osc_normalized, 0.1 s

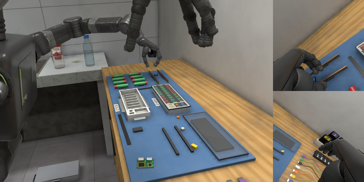R 445 -339 339, 0 0 -100, 100 0 0, 96, tips 15 -12 123, 21 106 124, 4 106 125, -13 107 122, -28 104 102. L 598 300 98, -1 0 -100, -100 0 1, 24, tips 15 -27 124, 23 -66 125, 6 -67 125, -10 -40 67, -22 -39 60. Base. Camera 330 -665 407, 17 90 -41, 98 -21 -5

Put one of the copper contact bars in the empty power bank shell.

[0.000, 0.000, 0.000, 0.000, 0.000, 0.000, -1.00, 0.000, 0.000, 0.000, 0.000, 0.000, 0.000, 0.000, 0.000, 0.000, 0.000, 0.000, 0.000, 0.000, 0.000, 0.000, 0.030, 0.055, -0.065, 0.000, 0.000, 0.000, 0.49, 0.000, 0.000, 0.000, 0.000, 0.000, 0.000, 0.000, 0.000, 0.000, 0.000, 0.000, 0.000, 0.000, 0.000, 0.000, 0.000, 0.000, 0.000]
